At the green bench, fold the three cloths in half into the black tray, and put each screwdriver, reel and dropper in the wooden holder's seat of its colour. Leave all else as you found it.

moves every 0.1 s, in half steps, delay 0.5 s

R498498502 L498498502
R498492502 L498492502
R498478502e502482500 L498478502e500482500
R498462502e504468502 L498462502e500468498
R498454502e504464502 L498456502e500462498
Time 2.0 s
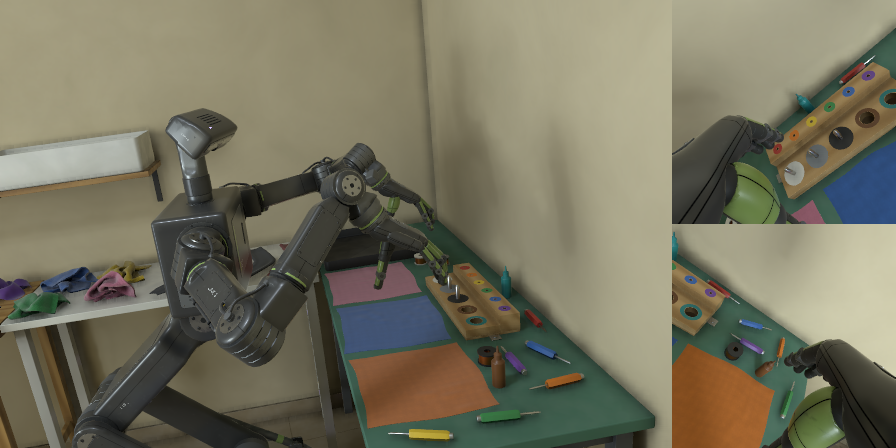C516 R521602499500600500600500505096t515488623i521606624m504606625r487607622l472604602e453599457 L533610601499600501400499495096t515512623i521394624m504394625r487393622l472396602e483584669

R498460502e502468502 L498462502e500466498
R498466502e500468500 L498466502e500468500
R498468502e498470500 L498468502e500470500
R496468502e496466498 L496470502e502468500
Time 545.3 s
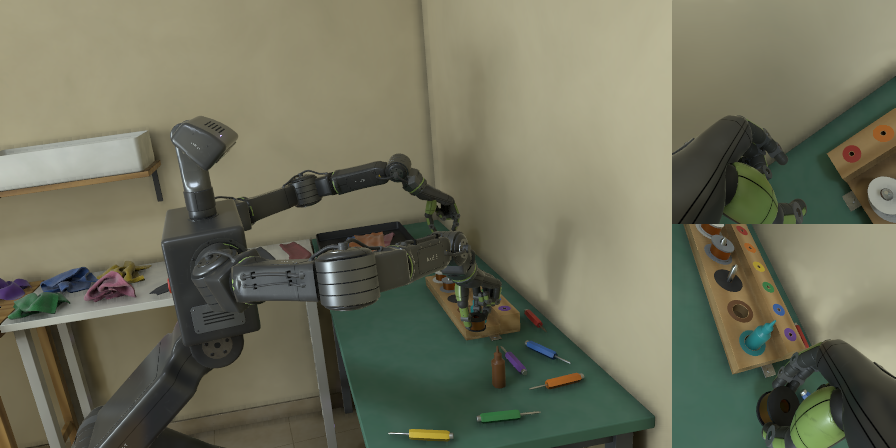C516 R556639529500600500567500574035t515520624i524568626m506571625r490541559l479540554e495577452 L562625639504600497400504491025t515481624i515425625m506457574r490460566l479461560e465591662

R501494584500496500500
R507502584500496500500
R513504584500494498500t501507499i499495499m500499499r499501500
R517506582500494498500t501509499m500498499e523504580
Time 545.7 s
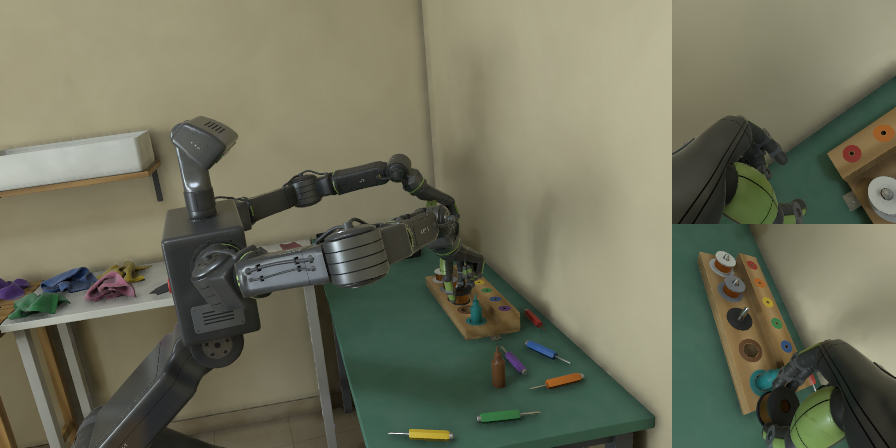C516 R551631545500600500565500576034t515520624i524567625m507571625r490542557l479541552e499572461 L562625639504600497400503491025t515481624i515425625m506457574r490460566l479461560e465591662

R519510580t501508499e521512582
R519512572502496500500t501509499e517518574
R517510560502496498500t502510498i499494498m500497499
R512506542i499493498
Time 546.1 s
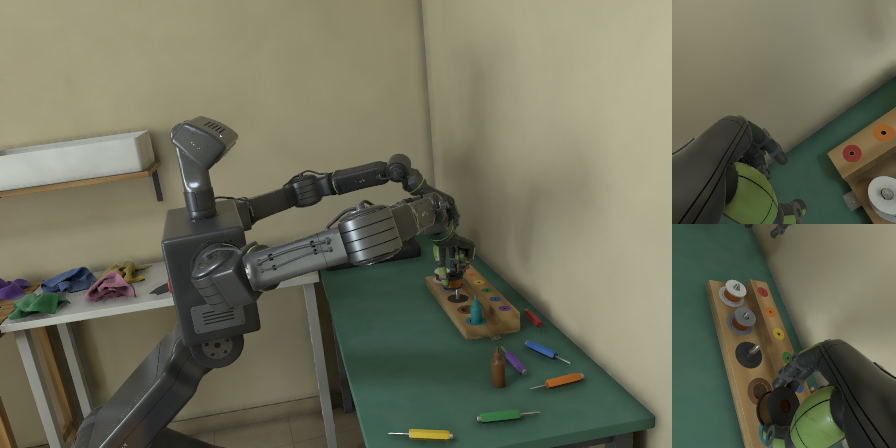C516 R552630563500600500562500579034t515520624i524567625m507571625r490542556l478541551e506569476 L562625640504600497400503491025t515481624i515425625m506457574r490460566l479461560e465591662

R506504524t501509499i499494499
R502500508500500500500t500507499i500495499m500498500
hold
Rr500500501
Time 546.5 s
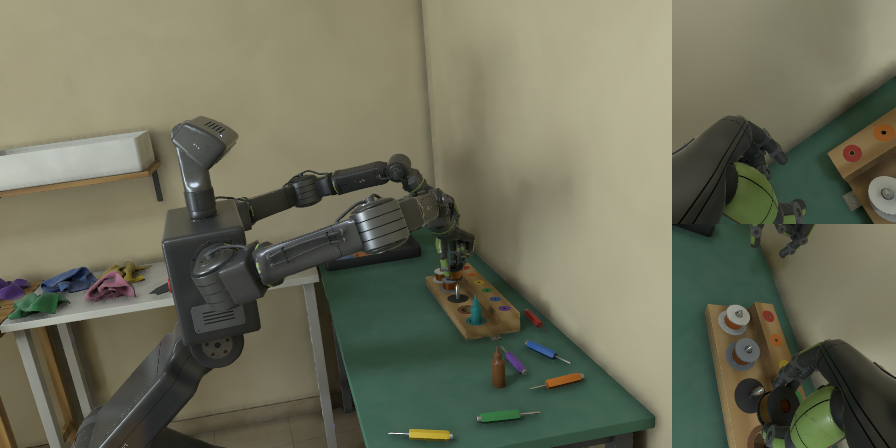C516 R556633581499600500559501581035t515520624i524568626m507571625r490543556l478541551e510572493 L562625640504600497400503491025t515481624i515425625m506457574r490460566l479461560e465591662

Ri499495499l500500501
hold
hold
hold
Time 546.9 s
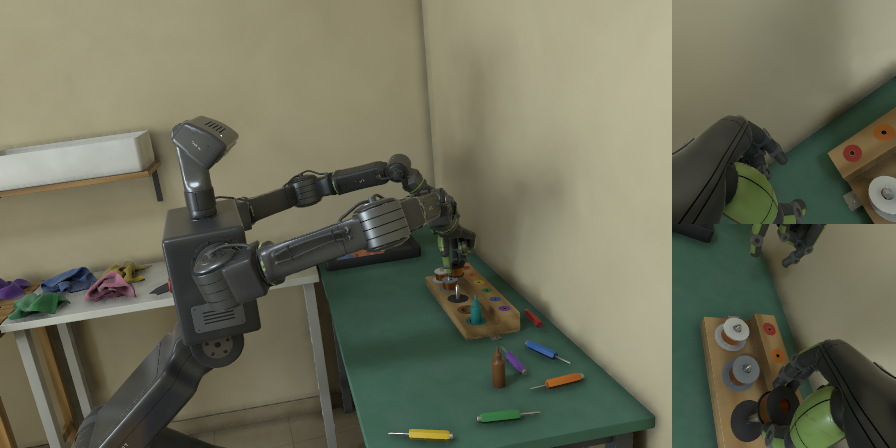C516 R558635588500600500558500581035t515520624i524568626m507571625r490543556l478541551e511574500 L562625640504600497400504491025t515481624i515425625m506457574r490460566l479461560e465591662

R498498496
hold
hold
hold
R498498498
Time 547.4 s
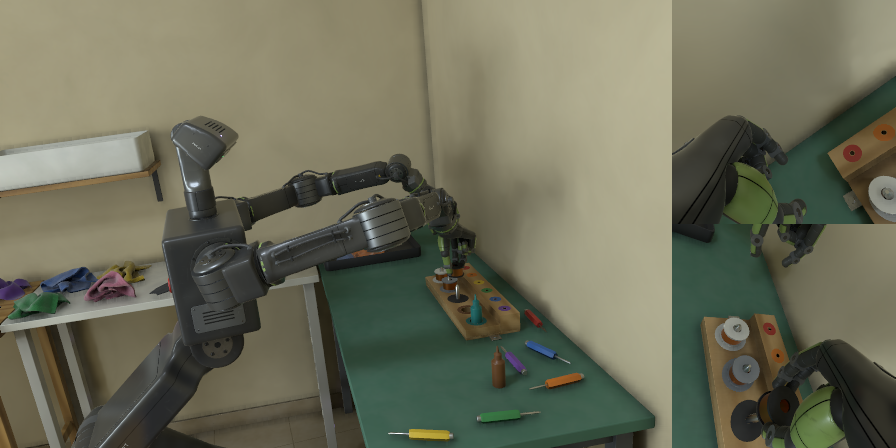C516 R558635588500600500558500581035t515520624i524568626m507571625r490543557l478541552e511574500 L562625640504600497400503491025t515481624i515425625m506457574r490460566l479461560e465591662

R498500498
R498504498
R498506498
R498508498
R498510498
R496510498
R496508498
